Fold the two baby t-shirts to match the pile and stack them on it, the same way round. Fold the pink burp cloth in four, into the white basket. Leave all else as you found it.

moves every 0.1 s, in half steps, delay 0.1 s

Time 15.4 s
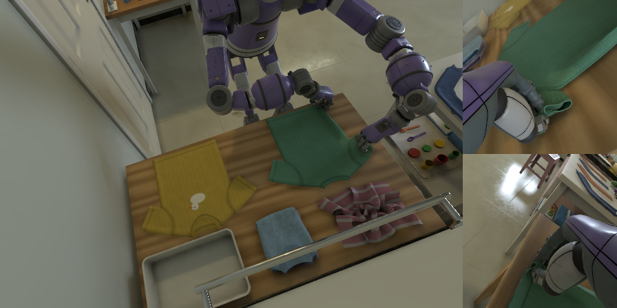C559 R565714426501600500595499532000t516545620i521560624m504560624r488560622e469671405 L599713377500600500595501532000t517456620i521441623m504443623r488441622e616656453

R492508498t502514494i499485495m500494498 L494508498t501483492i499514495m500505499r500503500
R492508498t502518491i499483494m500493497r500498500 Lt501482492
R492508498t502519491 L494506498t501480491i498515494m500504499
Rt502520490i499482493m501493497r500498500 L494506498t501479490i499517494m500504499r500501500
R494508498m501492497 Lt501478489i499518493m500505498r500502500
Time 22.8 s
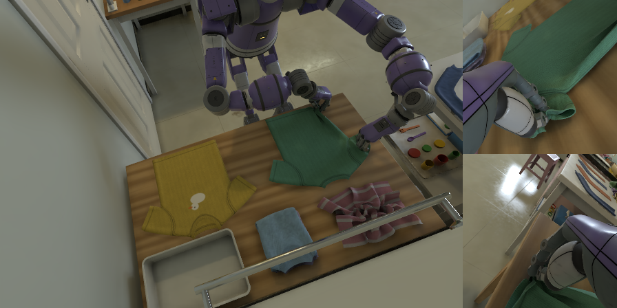C559 R562712426502600500595498532000t512549621i523545622m504560627r487550622e466671405 L597709377500600500595500531000t516453622i523443627m503449624r488452622e617654453

R498482499502502494500 L488456498
R496484499502500494500m501485493 L484458497501500498500
R496486499504500493500 L478460496501500496500
R494490500504500493500 L471462493502500494500
R492490500502500492500 L465464491504500495500
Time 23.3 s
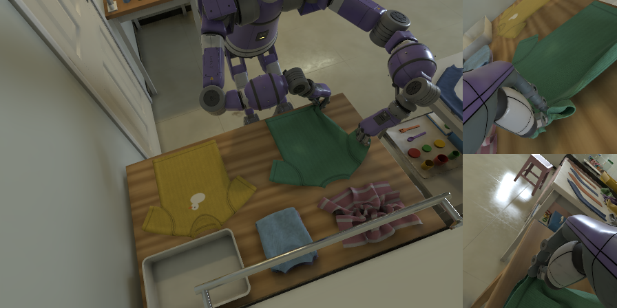C559 R561708426508600503595492531000t514554619i522542620m503560627r488550622e463670405 L592698376503600501595497531000t516453622i523443627m503449624r488452622e617650452

R492490498503500490500 L463468491504500493500
R490492497503500490500 L462474488503500490500
R488494498503500489500 L458480487503500490500e484476478
R488496498503500489500 L456482487503500490500
R489496497503500489500 L454486486503500490500
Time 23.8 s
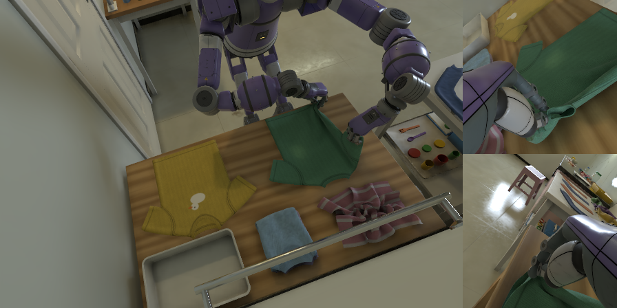C559 R559706425516598505594483531000t514555619i522543621m503560627r488550622e457671406 L583692373510599504594489531000t516453622i523443627m503449624r488452622e614645448

R487496496504500487500 L454490486503500489500
R485500495504500487500 L454496486503500489500
R487502496503500489500 L452502486501500490500
R487502496505500489500 L452508486501500490500
R487502496503500489500 L454514486503500490500
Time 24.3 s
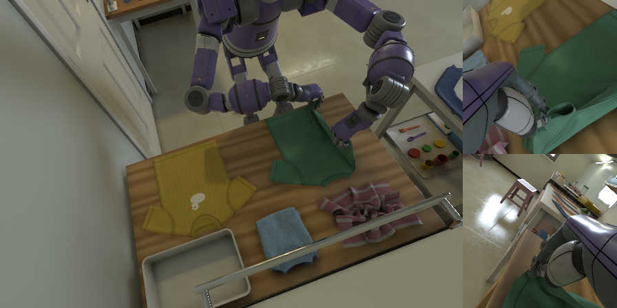C559 R556705424527596509591472530000t514555619i522543621m503560627r488550622e449673409 L571690369520598506593479531000t516453622i523443627m503449624r488452622e606642441

R487504496503500489500 L454518486503500490500
R487504496503500489500 L458520487502500492500
R489506497505500489500r500499500 L458524487502500492500
R487508496505500489500 L461526490502500492500
R489508497503500489500 L463530491502500492500
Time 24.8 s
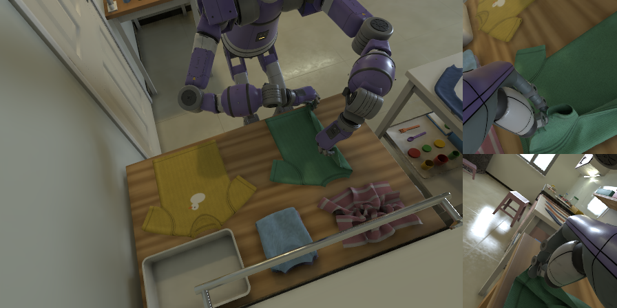C559 R553707423538592513587460529000t514555618i522543621m503560627r487549622e441675414 L559696366528595510591470530000t516453622i523443627m503449624r488452622e594643434

R489508497503500490500 L466532490502500492500
R489510497503500490500 L467536490500500492500
R489510495503500490500 L473538492500500494500
R490512497502500492500 L479538494502500494500
R492510498502500494500 L485534495502500494500
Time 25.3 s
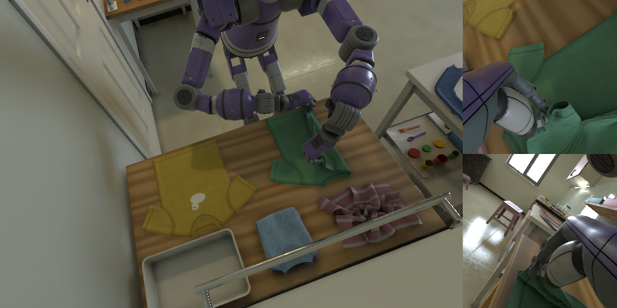C559 R551709422545588515583452528000t514555618i522543621m503560627r488549622e437677417 L552705364534594512589465530000t516453622i523443627m503449624r488452622e585646430

R494508498 L489526497
R496506499 L492520498e485502493
L496510499501500498500
R500502500
hold
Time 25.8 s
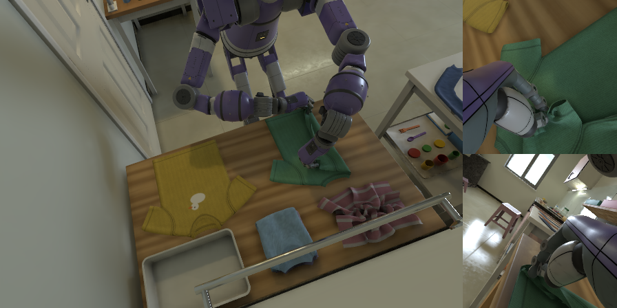C559 R550710422547587516583451527000t514555618i522543621m503560627r488549622e436678419 L550710363536592513588462529000t516453622i523443627m503449624r488452622e579647429

hold
hold
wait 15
R500498500501500498500 L502498501
R502496501 L504494499
R506496502 L506490500
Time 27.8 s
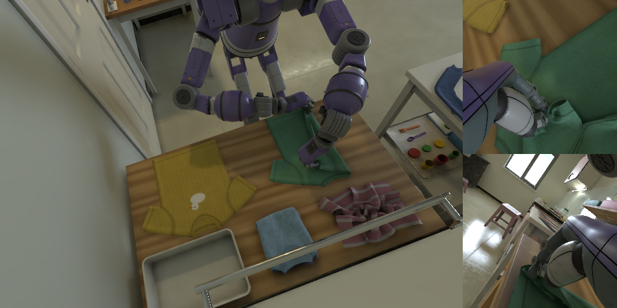C559 R550710422547587516582450527000t514555618i522543621m503560627r488549622e436678419 L550709363536592513588462529000t516453622i523443627m503449624r488452622e579647429

R508494502 L508490500498500501500
R508494502 L511490503
R510496503 L513492504
R511500503 L514496502
R511500503e508498494 L514500502
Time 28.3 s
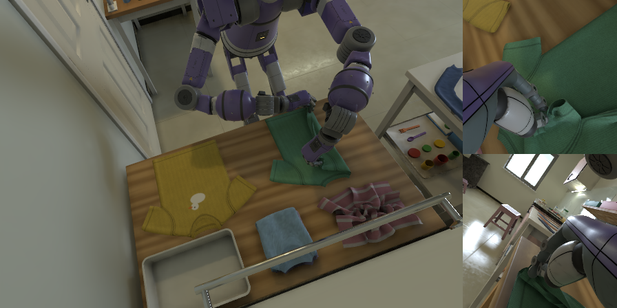C559 R552709423547587516582450527000t514555618i522543621m503560627r488549622e437679418 L553707364536593511588463530000t516453622i523443627m503449624r488452622e583646430

R510502503e506498494 L516502503
R510502503 L513504504
R508502502 L510504503
R504500501 L506504502
R502502501 L504502501
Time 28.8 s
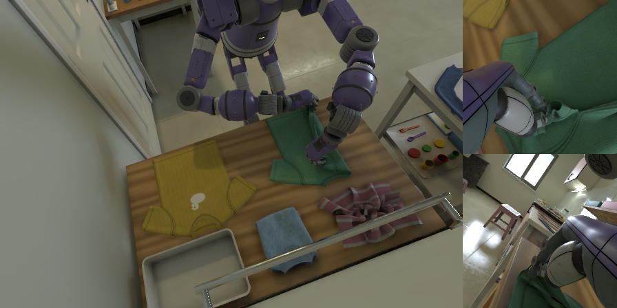C559 R554709423547587516582450527000t514555618i522543621m503560627r488549622e439679417 L556708364536593511588463530000t516453622i523443627m503449624r488452622e586647431

hold
R500500500
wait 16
L502496501499502502500
R502498501499500502500 L506488502
R504496501499500504500 L510480503499500504500
